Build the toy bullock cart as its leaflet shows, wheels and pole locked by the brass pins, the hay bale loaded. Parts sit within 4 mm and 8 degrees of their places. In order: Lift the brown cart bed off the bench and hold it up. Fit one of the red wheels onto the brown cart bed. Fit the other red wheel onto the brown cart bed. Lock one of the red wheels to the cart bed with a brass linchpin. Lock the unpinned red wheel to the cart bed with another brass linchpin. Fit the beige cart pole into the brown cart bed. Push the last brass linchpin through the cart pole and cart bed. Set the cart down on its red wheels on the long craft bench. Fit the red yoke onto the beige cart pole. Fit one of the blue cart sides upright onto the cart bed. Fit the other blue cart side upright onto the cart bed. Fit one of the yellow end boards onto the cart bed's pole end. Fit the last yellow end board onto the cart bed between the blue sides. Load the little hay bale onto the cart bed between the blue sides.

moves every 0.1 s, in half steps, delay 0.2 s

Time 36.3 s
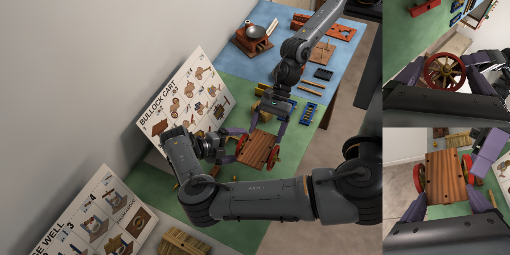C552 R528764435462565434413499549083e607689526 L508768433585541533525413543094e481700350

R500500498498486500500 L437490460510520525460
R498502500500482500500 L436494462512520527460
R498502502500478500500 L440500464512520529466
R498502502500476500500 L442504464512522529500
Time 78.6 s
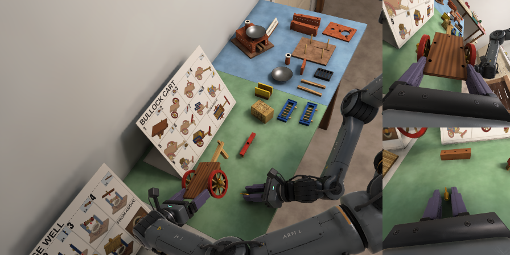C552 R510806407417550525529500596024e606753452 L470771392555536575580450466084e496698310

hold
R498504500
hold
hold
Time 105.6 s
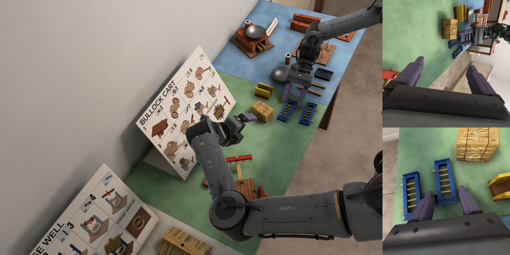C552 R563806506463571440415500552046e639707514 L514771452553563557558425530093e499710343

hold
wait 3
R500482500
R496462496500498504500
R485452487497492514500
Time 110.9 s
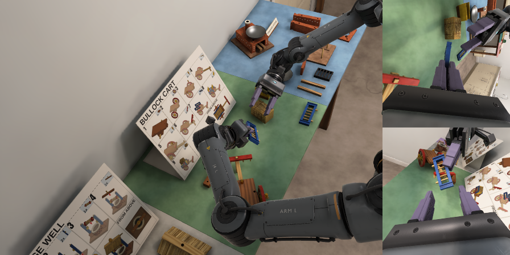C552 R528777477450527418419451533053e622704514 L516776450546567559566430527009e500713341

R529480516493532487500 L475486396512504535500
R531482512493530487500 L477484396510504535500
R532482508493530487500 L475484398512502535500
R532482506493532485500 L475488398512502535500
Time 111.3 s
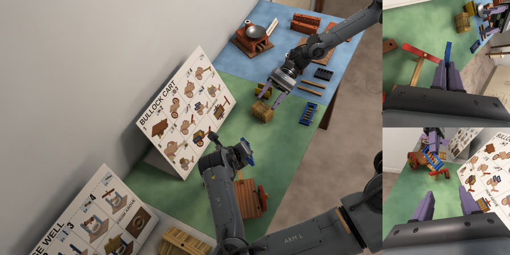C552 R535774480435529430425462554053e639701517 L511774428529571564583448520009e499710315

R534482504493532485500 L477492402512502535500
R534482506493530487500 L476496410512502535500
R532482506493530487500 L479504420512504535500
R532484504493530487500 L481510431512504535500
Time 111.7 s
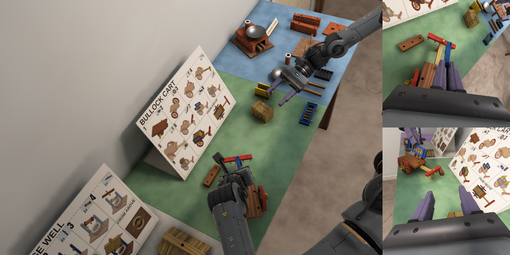C552 R542770482423533446437473573053e653696517 L505771406510571570594471516009e506703289

R530486506493528487500 L484518447512502533500
R526488506495526490500 L488526463510500529500
R520488507497520492500 L493532481505500518500
R516492505496514494500 L496532494501500508500
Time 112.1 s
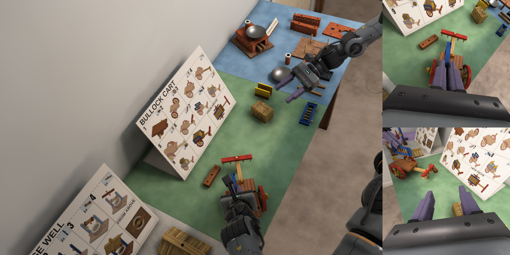C552 R548766483416539462453482586053e665690515 L501774392495565575599495512009e516697273

R506496504498508496500 L498520500
L500508500
R500500500
hold
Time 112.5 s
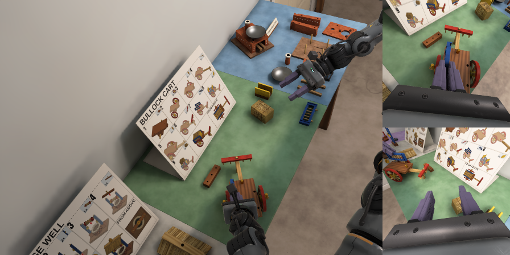C552 R551765484415542469460486591053e669687514 L501779391490564576599501512009e517698272

hold
hold
hold
R500502500
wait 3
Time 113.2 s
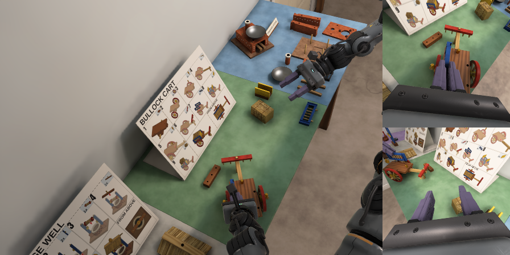C552 R551765484415542469460486591053e669687514 L501779391491564576599500512009e517698272

L500506500
L500512498498500500500
L502512498
L500512498
L498512500
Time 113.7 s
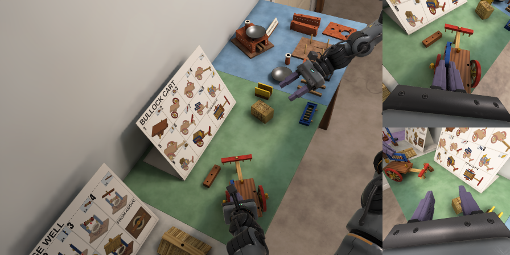C552 R551765484415542469460486591053e669687514 L501780391491564576599500512009e517699272

L500512500e493500508
L500508500e496500506
Le500502502
hold
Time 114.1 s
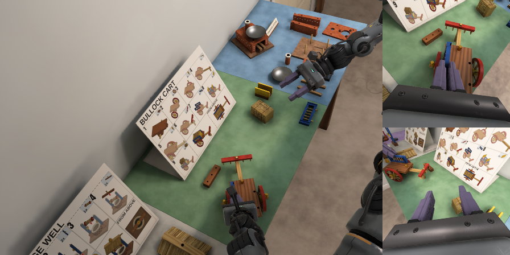C552 R551765484415542469460486591053e669687514 L501783390491565576599500512009e517700273

hold
L500500500500500500510
L500500500500500500509
hold
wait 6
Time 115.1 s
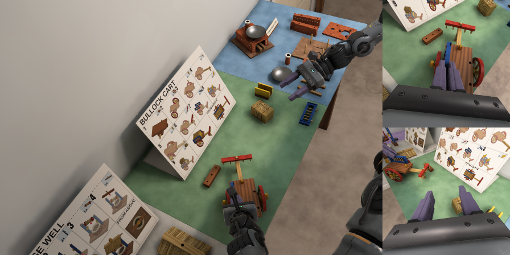C552 R551765484415542469460486591053e669687514 L501784390491565576599501512009e517700273

hold
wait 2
R500496494495500492500 L502486494
R499490488491498481500 L503474488
R495486484490496473500 L503468486
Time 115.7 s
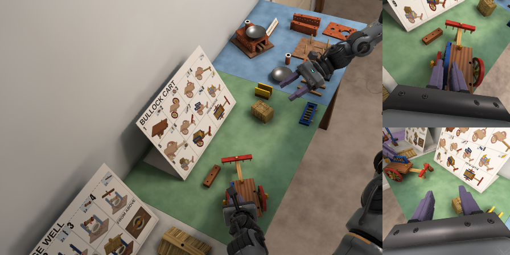C552 R551765484415542469460486591053e669687514 L501784390491565576599501512018e517700273

R495486480488496469500 L509468493500504500540
R498484478486498467500 L527472518502512500500
R500482478486498467500 L545480543504518498500
R500480478486496467500 L554492560504520498500
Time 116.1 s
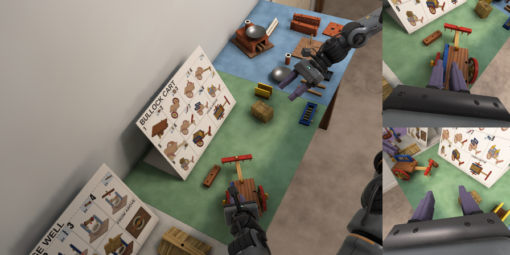C552 R551762481424554464457501590053e668685514 L502777388491565576599501511018e518695270

R498480478484494465500 L554502564502518500500
R498480476484496465500 L550508564502514500500
R498478476486496465500 L550512564502512498500e474538552
R498478476486496467500 L550514564502512498500
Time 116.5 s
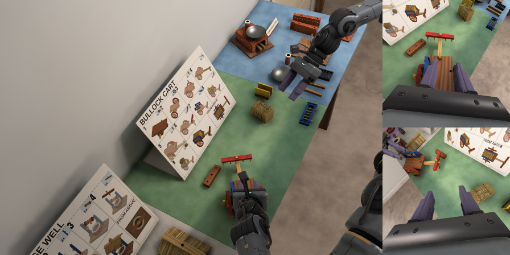C552 R550758476441567455458522588053e662685517 L513775400502563578600500497043e515701276

R498478476486496467500 L548514565502510500500
R500478474486496465500 L550516564500510500500
R500478476486496465500 L548518563500510500500
R498476476486496467500 L546516563502510500500
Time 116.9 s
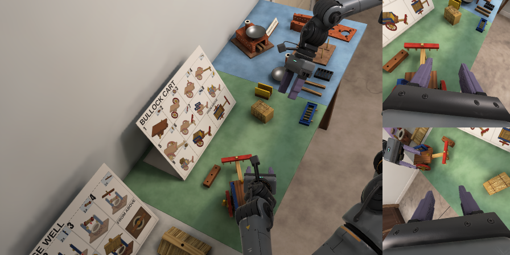C552 R550753470460574446464541583053e650686519 L523778414509561578599500488058e510710288

R498476474486496467500 L546518563502510500500
R498476474486494467500 L548518563502510500500
R498474476486494467500 L548518563502510500500
R500474476486496467500e436486494 L546518563500508498500
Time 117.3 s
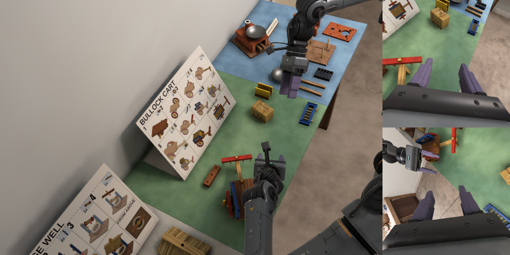C552 R550748465481575437475558577053e636685520 L534782428516561578598500480058e508719302

R500474474484496467500e434478493 L546518563500508498500
R498472476484496467500e437470490 L546518563502510500500
R498472476486496467500e437466488 L546518561502510500500
R498472476486496465500e435460482 L546518563502510500500
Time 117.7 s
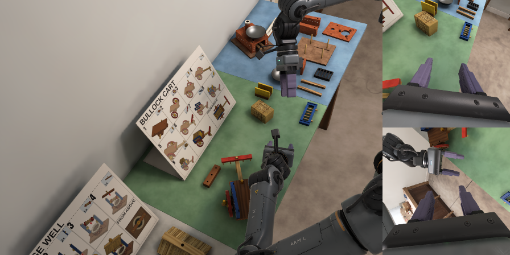C552 R549742459502570428489571569053e622682519 L544786442522560577596499474058e509727317

R498472478486496465500e437456480 L546518563502508500500
R498472478486496467500e442460476 L546518563500508500500e519516573
R500472478486496467500e440464474 L548516563500510500500
R498472478486496467500e440462470 L546516563502510500500
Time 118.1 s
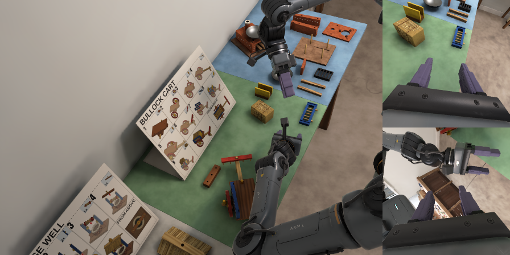C552 R549736454522558422507579561053e608674515 L555790456527559576594500467058e512733333

R498474478486496467500e442462464 L544518559502510500500
R497474480486496469500e448464464 L541514551502510500500
R497476484488498473500e456478465 L533510544502508500500
R497480486490498477500e464482471 L528508536500506500500
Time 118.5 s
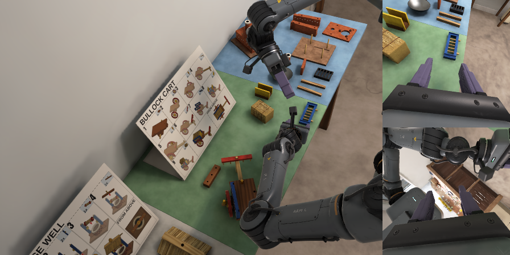C552 R548730449537542417526581553053e595666508 L565794470533558574591500459058e518735349

R497486488491498481500e475484478 L522506528500506500500
R500492494e491492489 L511506515
hold
R500500500
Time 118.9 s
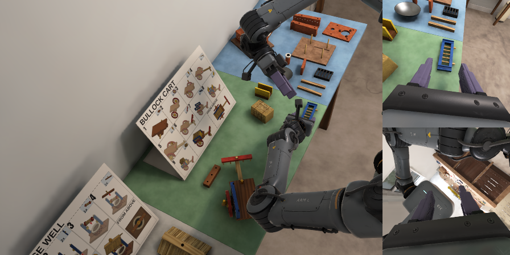C552 R548726446545528415539579547053e587661502 L572796479537558573589500454058e522735359

hold
L502502502
L503516510
L507530519
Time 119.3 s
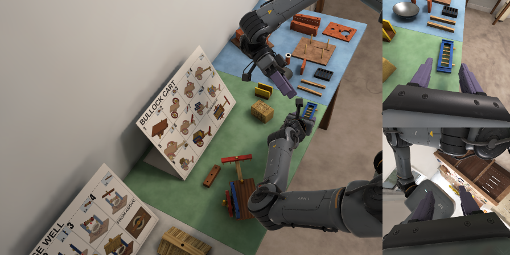C552 R548725446545527415540579547053e587661502 L572796479537558573589500454058e523735360

L509534519
L509530515
L505526510
L503522508
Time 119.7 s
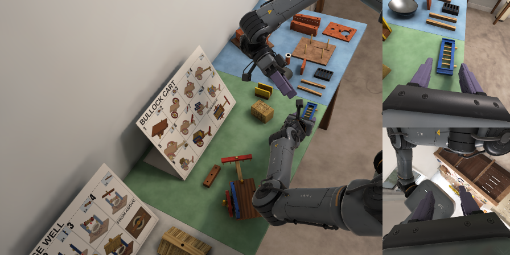C552 R548725446545527415540579547053e587661502 L573801482538557573589500454058e527736363

L502512506
hold
hold
L498500500500500500460
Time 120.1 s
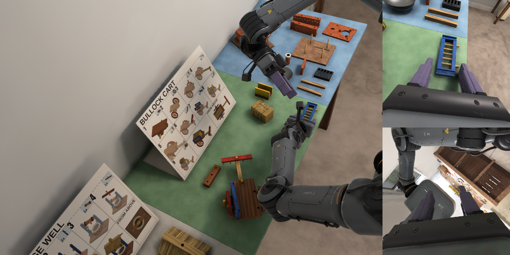C552 R548725446545528415540579547053e587661502 L574806484538557573589500454058e530737366

L500500500500500500460
L500500500500500500460
hold
L500500500500500500460
L500500500500500500460
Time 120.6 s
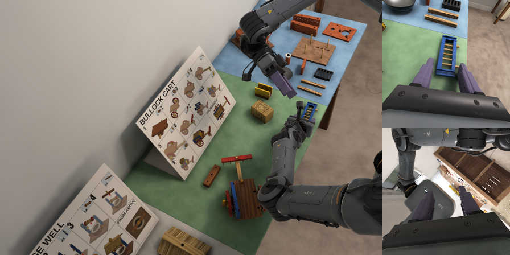C552 R548725446545527415540579547053e587661502 L574806484537557573589500454046e530737366

hold
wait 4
L500482498502502500500
L498464496504506500500
L493456491508516501500
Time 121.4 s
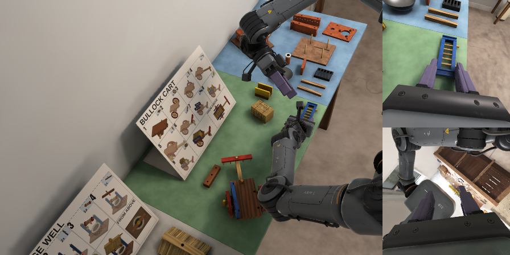C552 R548725446545527415540579547053e587661502 L574806484538557573589500454040e530737366

L489454487512526499500
L483454481516530499500
L482454475516532499500
L476454470516534501500
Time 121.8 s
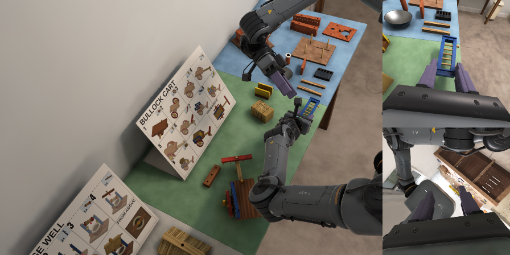C552 R548725446545527415540579547053e587661502 L572796482548552571581504442040e524733364

L472452468516534501500
L470450466516532499500
L467452462516532499500
L465454459516534499500
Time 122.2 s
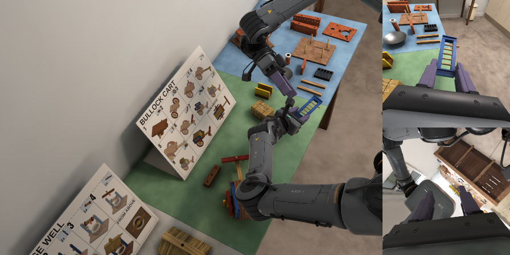C552 R548725446545527415540579547053e587661502 L567785475564544563565513425040e515725362

L461454457516534499500
L459452455518532501500
L457452455518532501500
L457454453516534499500e473434510
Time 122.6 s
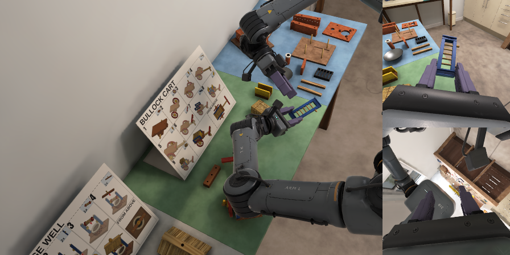C552 R548725446545527415540579547053e587661502 L559775466578537550544523413040e508716360

L455454453516532499500e473428510
L453454451516532501500e477430512
R498502498500500500476 L453456451516532501500e485434511
R495514492 L455456453516534501500e493440516
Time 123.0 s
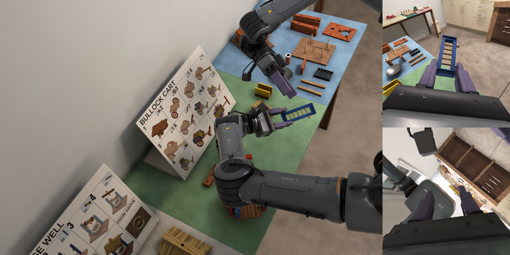C552 R548725446545527415540579547053e587661502 L549764456589532534522535409040e501702361

R491526483 L457456451516534499500e495446516
R486536475 L457456453516532499500
R484540471 L457458453516532501500
R484538473 L463462457514532501500
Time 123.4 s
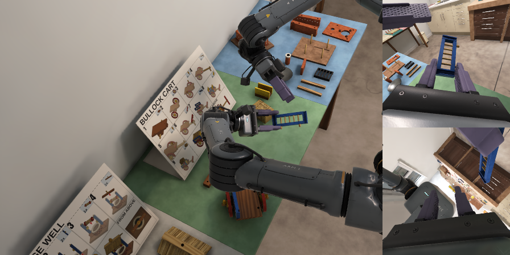C552 R546729443545527415540579547030e585664501 L539755445595529515499547412040e499689363

R487532479e492520495 L468466464514528499500e503478510
R493522485e490522493 L474472472512522499500e500490502
R497512492 L481480479508518501500e502496504
L491490489e500500504
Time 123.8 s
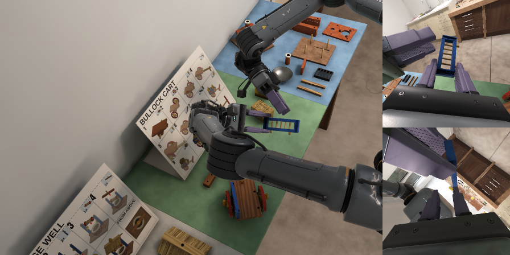C552 R543737438545527415540579547029e582670499 L530746436596529497480556420040e499680365

Le500500500
L500500500500500498500
hold
hold
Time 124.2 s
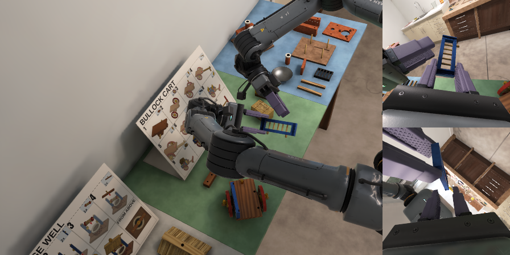C552 R543738437545527415540579547029e581673498 L529744434595529492476558422040e499680366

R505504488
R510508477498502498500
R514510473
R514508477500500500500
